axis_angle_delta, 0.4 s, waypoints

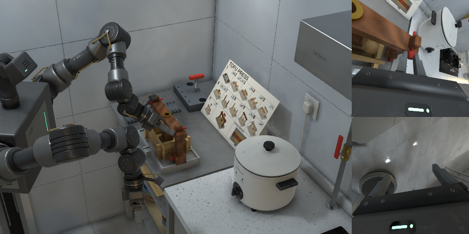R 548 -266 137, 11 -31 -94, 23 -92 33, 110. L 613 155 196, 79 4 -61, 43 -75 50, 16. Base. Camera 777 -1365 1316, -8 82 -56, 100 9 0

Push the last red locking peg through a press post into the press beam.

right position: 0.0 0.0 0.8; rotation: -0.65 -0.76 0.00 0.7
left position: 0.1 0.2 0.0; gripper: 3.1
base: 0.0 0.0 0.0
